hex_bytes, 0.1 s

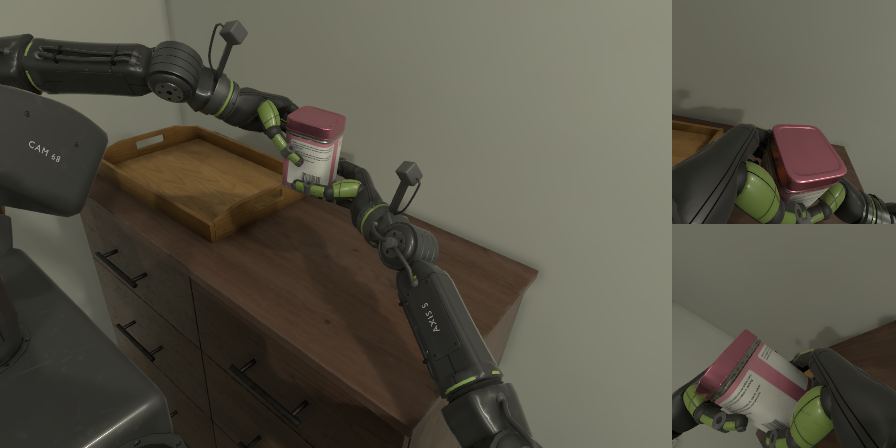R -26 328 681, -93 -9 36, 36 3 93, 68, tips 10 5 124, 21 88 125, 5 88 125, -11 49 117, -26 53 107. L -32 288 682, 69 65 -31, -37 -4 -93, 75, tips 15 -6 124, 21 -101 126, 4 -92 125, -13 -91 122, -27 -85 110. Camera 1338, 2 53 85, 100 -5 0

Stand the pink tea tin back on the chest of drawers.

80080080080080080073480080080080080080080080080080080080080080080080080080080080080057180D7478007FF86581980B83B8017FF82180C800800800
